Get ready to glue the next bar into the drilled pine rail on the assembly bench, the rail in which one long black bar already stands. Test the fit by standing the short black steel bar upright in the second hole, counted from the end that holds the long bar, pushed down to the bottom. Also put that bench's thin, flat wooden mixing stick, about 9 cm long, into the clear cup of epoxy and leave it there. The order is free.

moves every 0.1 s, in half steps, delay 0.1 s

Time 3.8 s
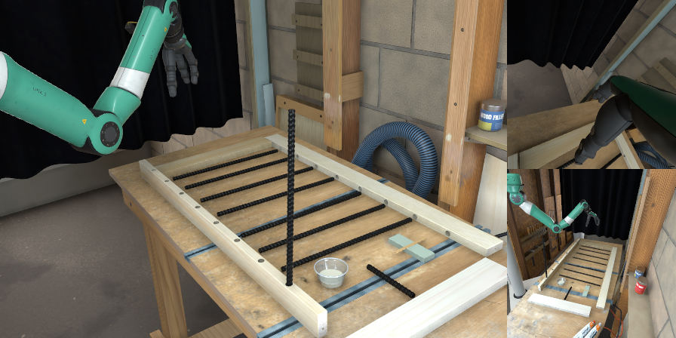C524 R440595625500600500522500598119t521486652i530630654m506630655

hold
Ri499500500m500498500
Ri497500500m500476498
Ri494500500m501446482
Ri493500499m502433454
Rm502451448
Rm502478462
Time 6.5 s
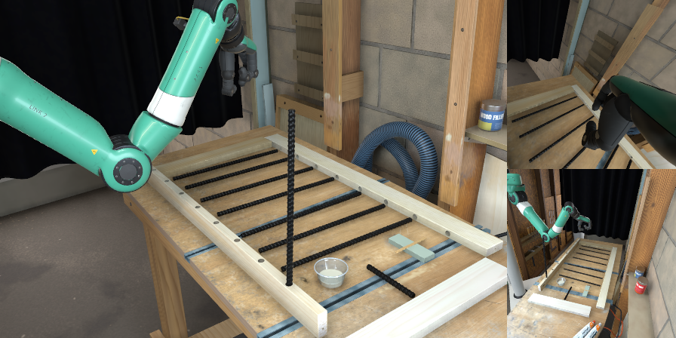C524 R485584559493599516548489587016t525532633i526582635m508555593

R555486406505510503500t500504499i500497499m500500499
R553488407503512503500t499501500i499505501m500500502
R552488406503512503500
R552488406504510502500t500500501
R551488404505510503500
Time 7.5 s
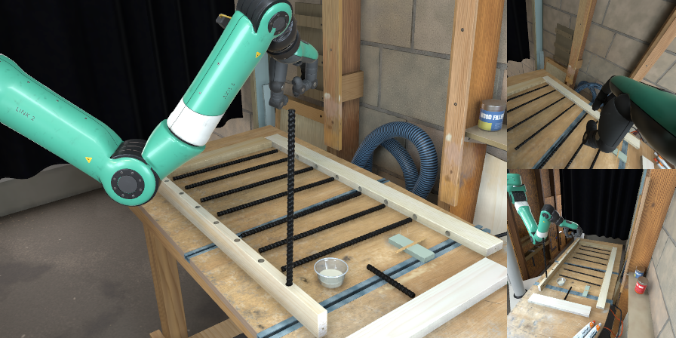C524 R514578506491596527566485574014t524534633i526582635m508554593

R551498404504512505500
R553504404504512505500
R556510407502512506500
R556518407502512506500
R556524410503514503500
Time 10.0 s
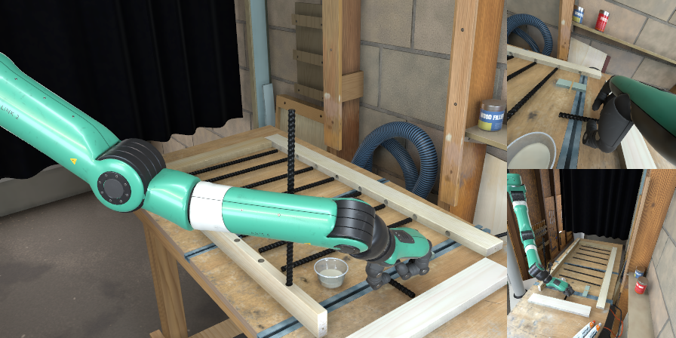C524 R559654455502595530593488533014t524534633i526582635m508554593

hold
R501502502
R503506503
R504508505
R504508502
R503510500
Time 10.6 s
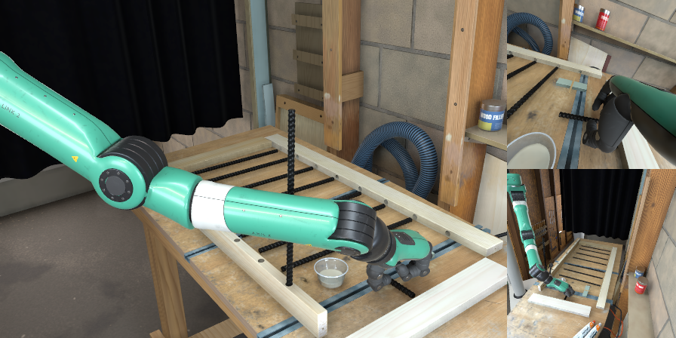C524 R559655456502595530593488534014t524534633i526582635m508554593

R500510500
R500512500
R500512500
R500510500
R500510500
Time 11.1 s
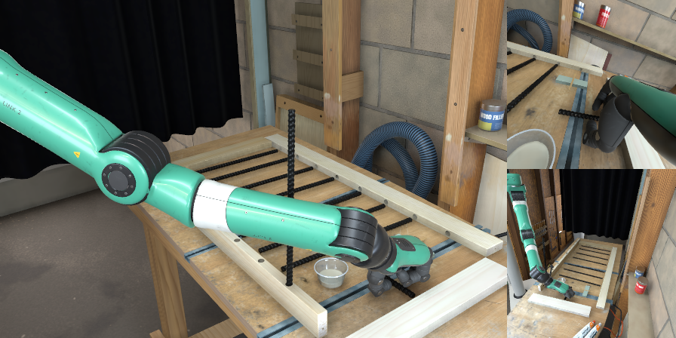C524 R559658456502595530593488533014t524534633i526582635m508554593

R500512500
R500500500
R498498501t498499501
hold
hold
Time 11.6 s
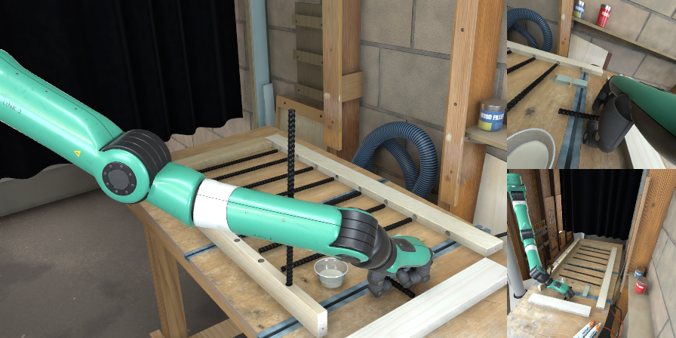C524 R559659455502595530593488533013t524535633i526582635m508554593

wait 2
R500502500t500503500i501497500
Rt500505500i501496500
R500504500i500496500
Ri500496500
Ri500496500
Ri500496500
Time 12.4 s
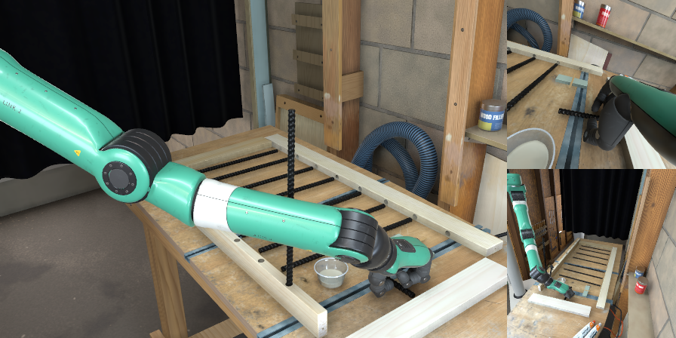C524 R559659455502595530593488534008t525539633i526579635m508554593

Rt499502500i500496500
Rt499503500i500496500
Rt500503500i501496500
R498502501t500503500i501496500
Rt500503501i500496501
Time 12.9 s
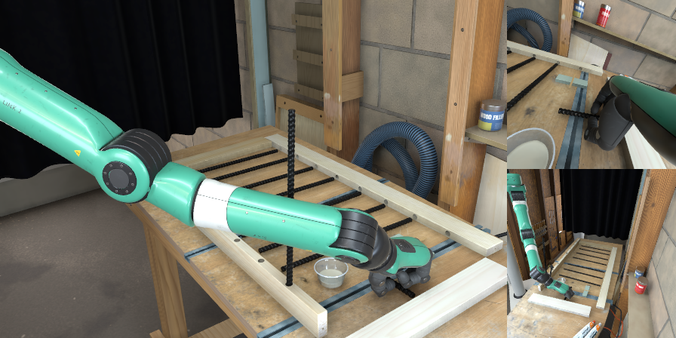C524 R559659455502595530593488533001t524542633i527572635m508554593

Rt500498501i500498501
Rt500502499i500498498m500500499
R500500500t501505497i501495496m500499496
R500490500t501509496i501492495
R500474500t501507497i501494497m500500496
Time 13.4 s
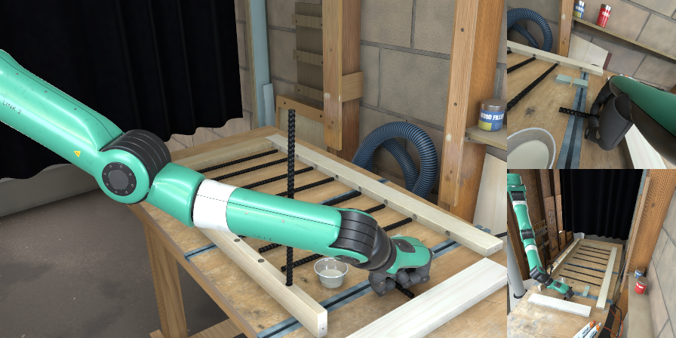C524 R559659455502595530593488534000t524543633i527570635m508554592

R500460500t500505498i501495498m500500496
R500454500t500503499i501496499m500500496
R501458502t500505498i501495498m500500496
R498470501t500506498m500500496
R498484501t501507497i501494496m500500496
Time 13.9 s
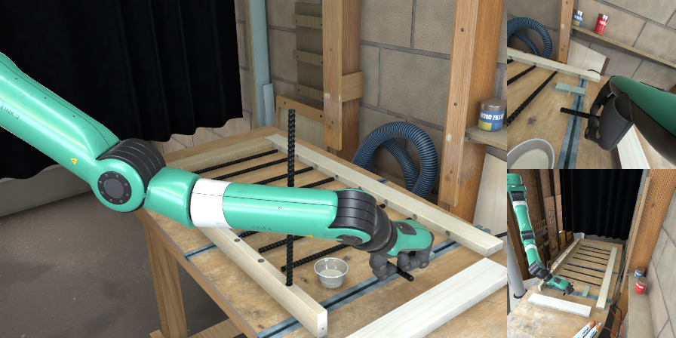C524 R559649455502595530593488533000t524543633i528569636m509554585

Rt501508497i501493496m500500496
Rt501508496i502492495
Rt501509496i502491495m500501498
R500494497t501510496i502490495m500502498
R501476489
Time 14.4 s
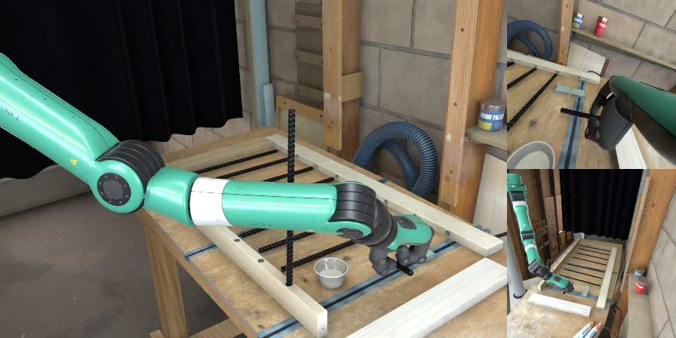C524 R559647456502595530593488533000t524544633i528569636m509554580

R504454476
R504432461500498503500
R501418450499498506500
R499406449497498505500
R496404457494498505500
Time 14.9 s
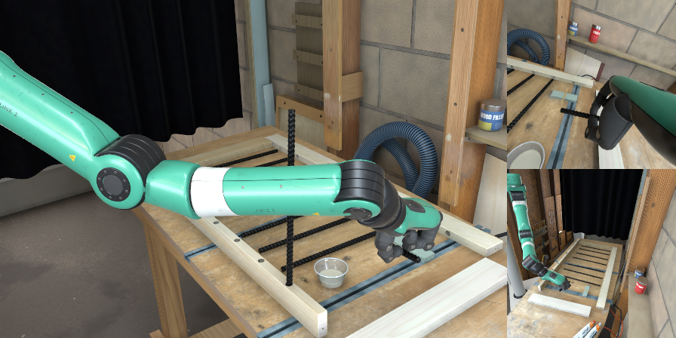C524 R560633448500595530593489534000t524544634i528569636m509556578

R495398468491498505500
R493396479487498506500
R488394495483500504500
R479394509478500502500
R469400525473500502500
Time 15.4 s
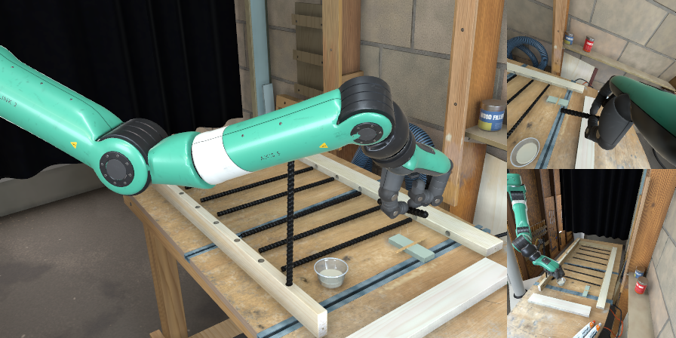C524 R558606439497598519593496536000t524544634i528569636m509556578

R462410539469500500500
R452432555467502498500
R444456564463502496500
R437484568462502495500
R435508569464504494500
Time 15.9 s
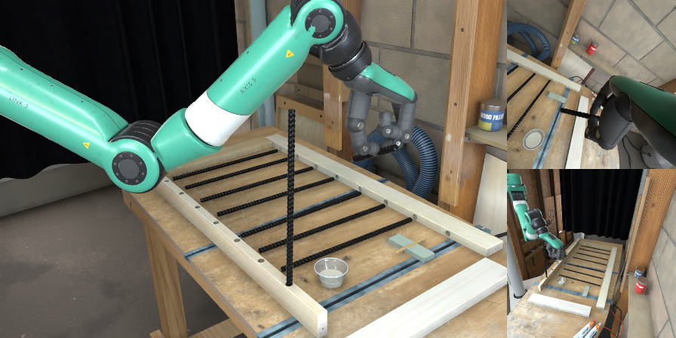C524 R546585449499599490594504534000t524544634i528569636m509556578

R430532566464504494500
R425546559464502494500
R419556546467502491500
R414564534470502491500
R413570517471502493500
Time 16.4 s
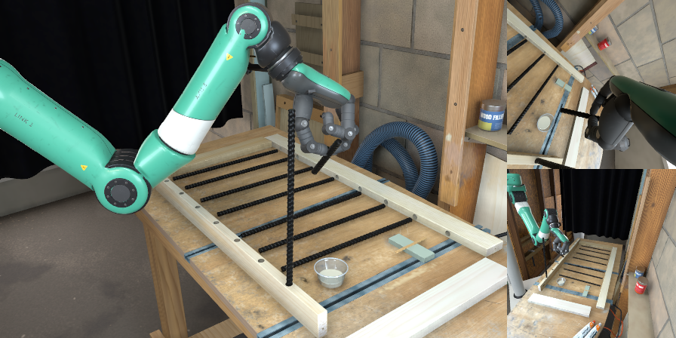C524 R526593464507591458595506529000t524544634i528569636m509556578

R414572503472500492500
R420574488475500492500
R428574479476502493500
R443568475481502495500
R458560475485502497500
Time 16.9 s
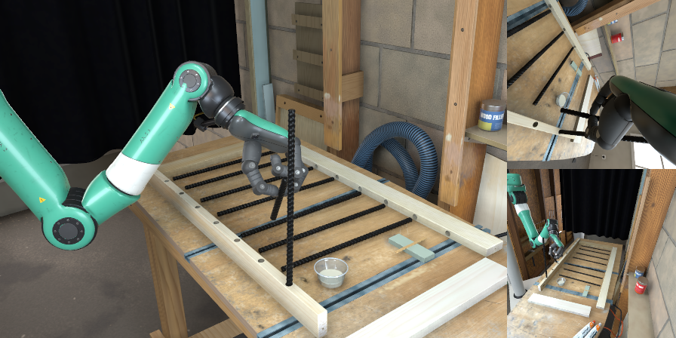C524 R505612462514577438596504527000t524544634i528569636m509556578

R475548482492500499500
R485536491496500501500
R495520497
hold
hold
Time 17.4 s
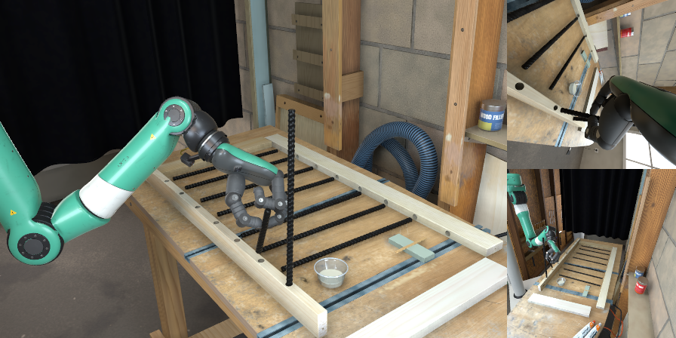C524 R498623458515572432596505526000t524544634i528569636m509556578

hold
R501502502
R500504503
R498508501502500499500
R498510501503500500500
R500510500
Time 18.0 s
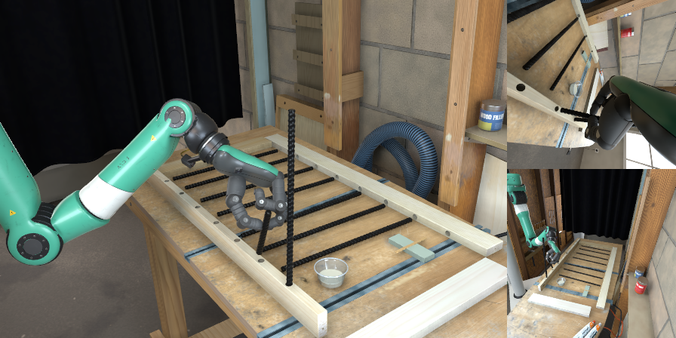C524 R498624458515572432596505526000t524544634i528569636m509556578

R500508500503500500500
R500508500
R503508497
R505508496
R506506495
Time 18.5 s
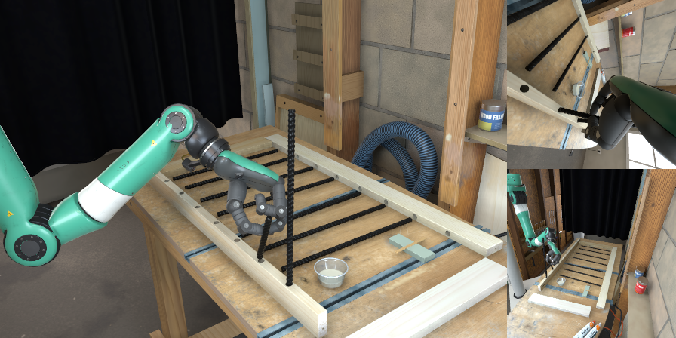C524 R498627458514573433596504526000t524544634i528569636m509556578

R505504496
R503504497496500498500
R498502501493500495500
R495500507489500493500
R495498509485500491500
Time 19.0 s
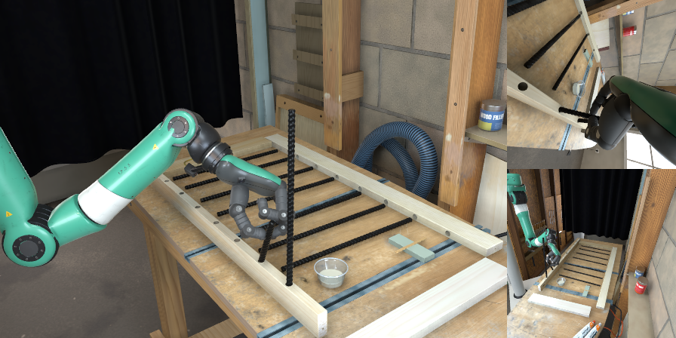C524 R499629457515572432597504526000t524544633i528569636m509556578

R495498512484500490500
R493498511487500490500
R493498511487500490500
R493500511485500491500
R493500511485500491500
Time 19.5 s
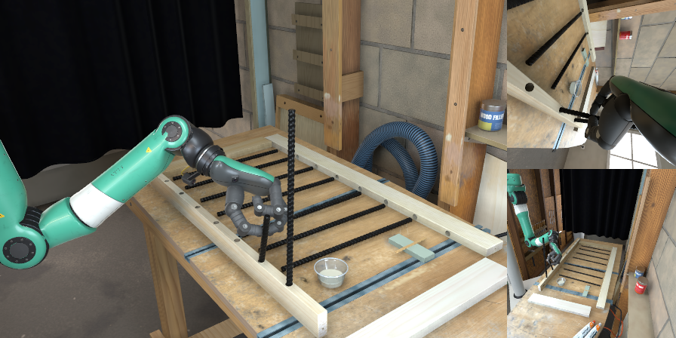C524 R498628460521560423597499525000t524544633i528569636m509556578

R493500511485500491500
R493500511485500491500
R493500511487500490500
R493500511487500490500
R495504509488498492500
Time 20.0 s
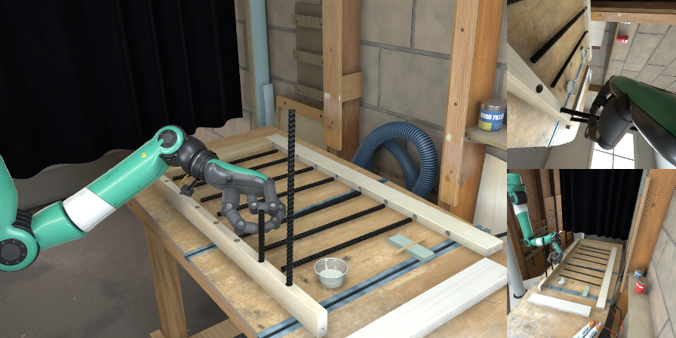C524 R496627462525548416597495526000t524544633i528569636m509556578

R498508507
R500508503497500500500
R498510501
R498510501
R500510503
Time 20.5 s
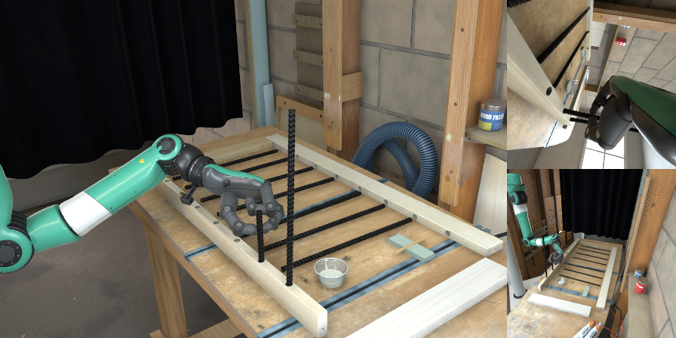C524 R495629464527541413596492527000t524544633i528569636m509556578

R501510502
R500510500
R500510500
R500510500
R500510500
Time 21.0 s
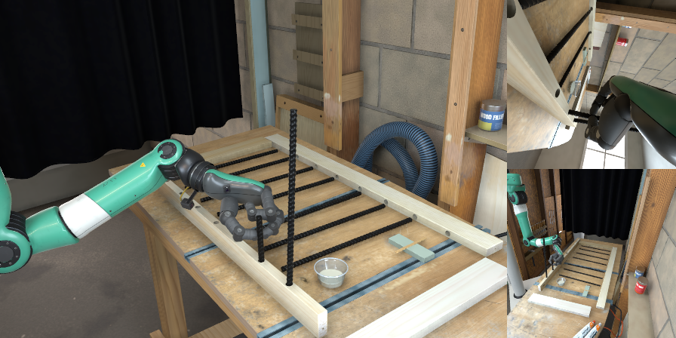C524 R495632464527541413596492527000t524544633i528569636m509556578

R500510500
R500510500
R500510500
R500510500
hold
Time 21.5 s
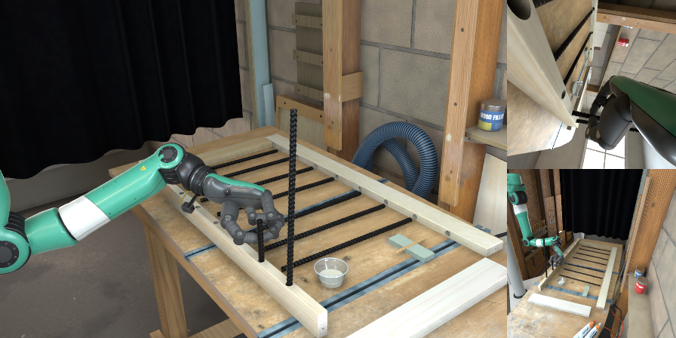C524 R495634464527541413596492527000t523544633i528569636m509556578

hold
R500500500500500500500
hold
Rt504510495
hold
R500500500
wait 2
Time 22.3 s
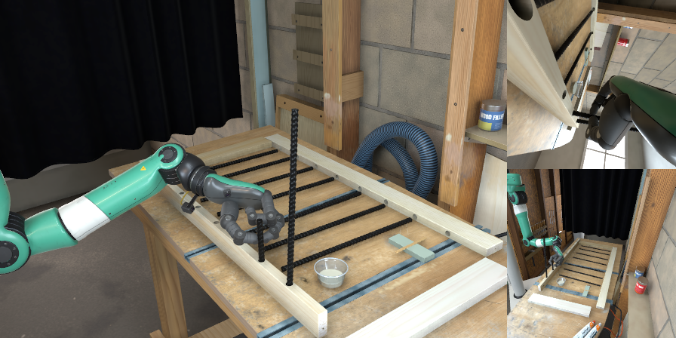C524 R495634464527541413596492527000t523544633i528569636m509556578

hold
Rt503507497i501493496
Rt501502499i500498499
Rt500499500i500501500
Rt500498500i500502500
Rt500498500i500503500
Rt500497500i500503500
Rt500494500i499508500m500499503
Rt501492500i499509499m500498508
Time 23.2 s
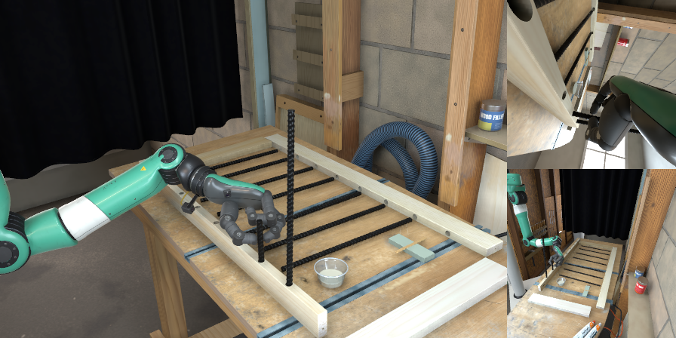C524 R495634464527541413596492527002t523542633i528572636m509556578

Rm500498509
Rt501498500i499504499m500499509
R498498504i499501500m500500507
R494490518
R494478534502502499500
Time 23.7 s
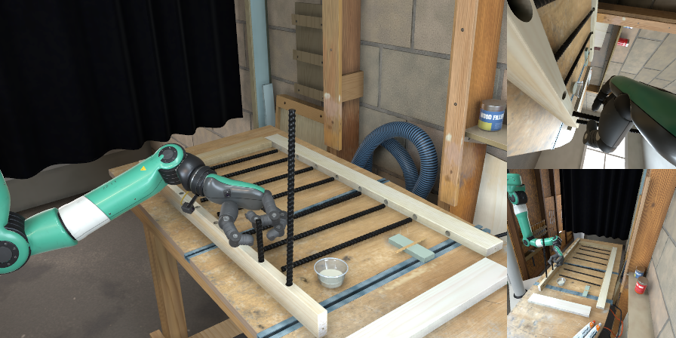C524 R495634464527541413596492527012t524535633i526581635m509554590

R504460546510508497500
R519452549519512495500
R536464540526516491500
R544482528528520490500
R551492518530520489500
